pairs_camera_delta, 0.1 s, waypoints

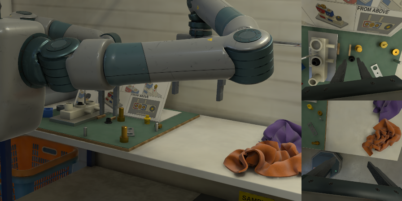R 132 -21 1327, -4 97 23, 86 15 -49, 128. L -158 43 1733, -4 97 23, 96 9 -25, 41. Base. Camera 495, 4 -97 -23

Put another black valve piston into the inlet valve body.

R: position x=+0 y=+0 z=+0 rotation rx=+0.0 ry=+0.0 rz=-0.1 | L: position x=-1 y=+13 z=+2 rotation rx=-0.3 ry=-0.1 rz=+0.0 | base forward=+0 left=+0 turn_left=+0.0
